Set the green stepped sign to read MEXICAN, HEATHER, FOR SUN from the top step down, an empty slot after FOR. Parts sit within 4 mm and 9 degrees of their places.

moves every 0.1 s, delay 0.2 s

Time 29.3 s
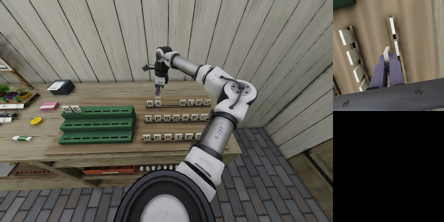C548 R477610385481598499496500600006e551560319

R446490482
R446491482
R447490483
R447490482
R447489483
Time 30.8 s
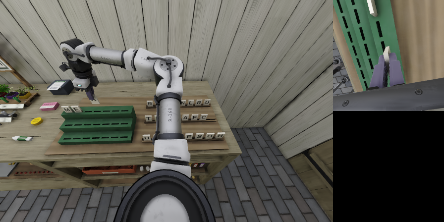C548 R399599360481598499496500600006e497550333

R483519494
R494513498
hold
hold
hold
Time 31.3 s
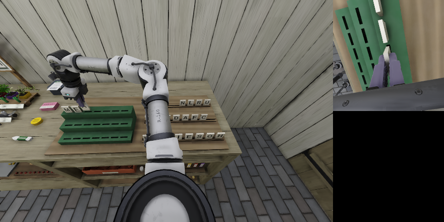C548 R390606357480598499496500600006e489553334

R500504500
R500508500
R500511500
R500511501
R500512501
R500511500
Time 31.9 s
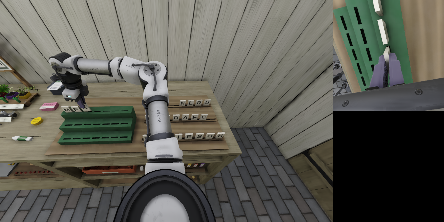C548 R390609357480598499496500600006e489555335

R500507500
hold
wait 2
R500500500500500500520
hold
hold
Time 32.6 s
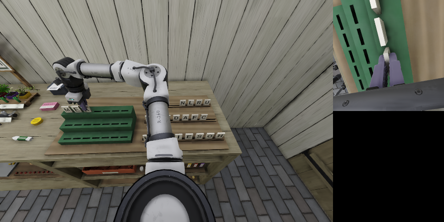C548 R390613357480598499496500600006e489556335

hold
hold
hold
hold
hold
